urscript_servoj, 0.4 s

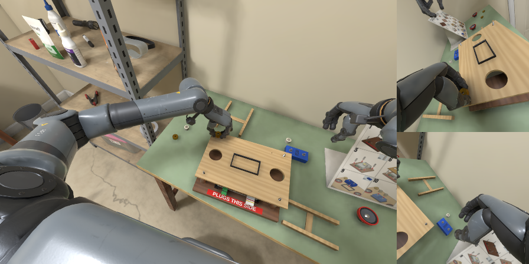R joints 46 90 -54 131 59 -55 52, 541 -239 1084, -2 -1 -100, 98 21 -2, 30, tips 17 24 123, 26 70 124, 6 70 125, -13 40 67. L joints 38 51 -50 106 76 -56 -25, 533 88 931, -1 1 -100, -27 96 1, 16, tips 18 -29 124, 25 -60 125, 6 -61 124, -14 -42 57. Torso joints 747. Base. Camera 118 24 1494, 57 20 -80, 34 -94 0
servoj([0.8062, 1.5629, -0.9368, 2.2789, 1.0260, -0.9525, 0.9082]) # right
rq_move(176) # right
set_thumb([0.017, 0.024, 0.123]) # right
set_index([0.026, 0.070, 0.124]) # right
set_middle([0.006, 0.070, 0.125]) # right
set_ring([-0.013, 0.040, 0.067]) # right
servoj([0.6562, 0.8938, -0.8744, 1.8556, 1.3288, -0.9815, -0.4434]) # left
rq_move(214) # left
set_thumb([0.018, -0.029, 0.124]) # left
set_index([0.025, -0.060, 0.125]) # left
set_middle([0.006, -0.061, 0.124]) # left
set_ring([-0.014, -0.042, 0.057]) # left
set_torso([0.747])
set_base([0.000, 0.000, 0.0000])

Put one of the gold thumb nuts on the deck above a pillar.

servoj([0.8062, 1.5584, -0.9387, 2.2715, 1.0281, -0.9507, 0.9033]) # right
rq_move(175) # right
set_index([0.026, 0.069, 0.124]) # right
set_ring([-0.013, 0.040, 0.066]) # right
servoj([0.8862, 0.6953, -0.9038, 1.4462, 1.7381, -1.4406, -1.3745]) # left
rq_move(253) # left
set_thumb([0.017, -0.048, 0.117]) # left
set_index([0.024, -0.052, 0.122]) # left
set_middle([0.006, -0.053, 0.121]) # left
set_ring([-0.013, -0.042, 0.057]) # left
set_base([0.000, 0.000, 0.0009])
